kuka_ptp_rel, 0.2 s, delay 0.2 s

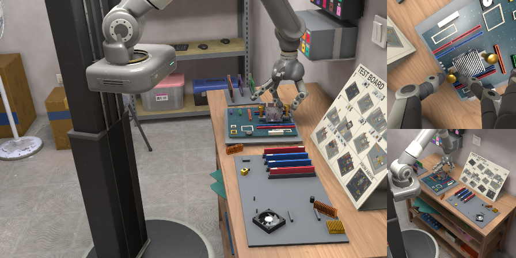R joints -20 48 16 101 -32 40 -126, 526 302 92, 0 0 -100, -97 25 0, 29, tips 0 -27 176, 30 124 157, 0 25 178, -30 125 157. Torso joints 878. Base. Camera 713 -1104 717, -33 83 -46, 94 34 -7

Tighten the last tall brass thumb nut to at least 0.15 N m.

PTP_REL {A1 -0.09, A2 -0.02, A3 -0.16, A4 0.02, A5 0.20, A6 -0.06, A7 0.56}
GRIP(18.9)
SET_thumb({thumb_x 0.0, thumb_y 7.8, thumb_z 0.1})
SET_middle({middle_x 0.0, middle_y -8.5, middle_z 0.1})
